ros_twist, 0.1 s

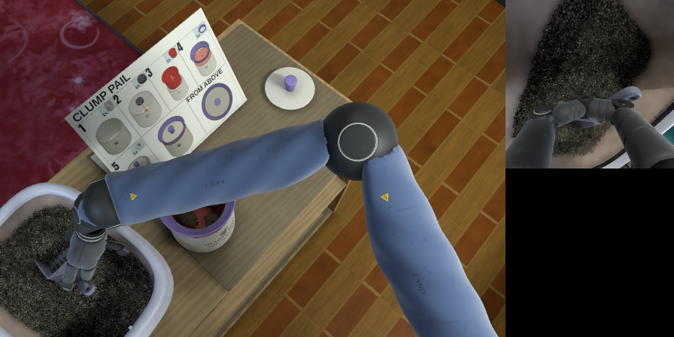R 859 124 92, 3 42 -91, -61 73 32, 0, tips 0 -1 163, 15 -27 117, -15 33 179. Base. Camera 444 -28 1173, 30 -26 -92, -65 -76 0

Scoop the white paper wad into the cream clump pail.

twist: {linear: {x: 0.062, y: 0.026, z: -0.043}, angular: {x: 0.07, y: -0.37, z: -0.05}}
gripper: {position: 0.000}
thumb: {thumb_x: 0.000, thumb_y: 0.000, thumb_z: 0.000}
index: {index_x: 0.000, index_y: 0.000, index_z: 0.000}
middle: {middle_x: 0.000, middle_y: 0.000, middle_z: 0.000}
cmd_vel: {linear: {x: 0.000, y: 0.000}, angular: {z: 0.00}}
